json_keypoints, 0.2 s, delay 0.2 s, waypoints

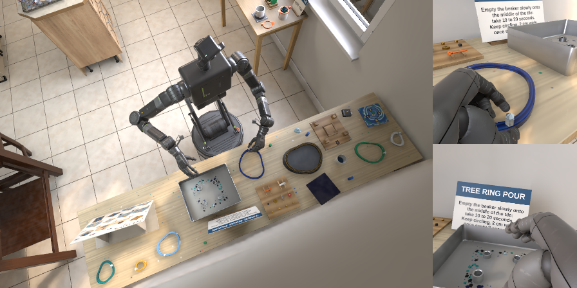R 426 -329 178, 49 49 -72, 87 -28 40, 96, tips 15 -12 123, 21 106 124, 4 106 125, -13 107 122, -28 104 102. L 458 54 25, -5 -67 -74, -90 35 -26, 13, tips 15 -27 124, 15 -67 126, 6 -43 75, -10 -41 66, -21 -39 59. Base. Camera 851 -299 1588, -33 10 -94, 48 87 -7
{"right": {"points": [366.9, -388.2, 264.1, 375.1, -313.4, 154.0, 476.3, -345.4, 201.0], "thumb": [14.9, -12.1, 123.1], "index": [21.1, 105.7, 124.2], "middle": [4.0, 106.4, 125.3], "ring": [-12.5, 106.7, 121.6], "little": [-28.2, 104.4, 102.2]}, "left": {"points": [464.0, 134.6, 113.2, 443.1, 59.7, 20.3, 472.9, 47.9, 29.0], "thumb": [14.7, -26.7, 124.2], "index": [15.4, -66.6, 125.6], "middle": [6.3, -43.3, 74.6], "ring": [-10.0, -40.5, 66.1], "little": [-21.4, -39.3, 59.4]}, "base": [0.0, 0.0, 0.000]}

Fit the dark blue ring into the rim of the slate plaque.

{"right": {"points": [367.0, -388.1, 264.1, 375.3, -313.4, 153.9, 476.4, -345.3, 201.0], "thumb": [14.9, -12.0, 123.1], "index": [21.1, 105.6, 124.3], "ring": [-12.6, 106.7, 121.6]}, "left": {"points": [463.3, 132.7, 111.1, 445.4, 56.8, 18.9, 469.7, 47.5, 25.8], "thumb": [14.7, -31.7, 124.2], "index": [15.4, -60.6, 125.6], "middle": [6.1, -43.4, 73.5], "ring": [-10.3, -40.2, 65.7], "little": [-20.9, -39.5, 59.2]}}
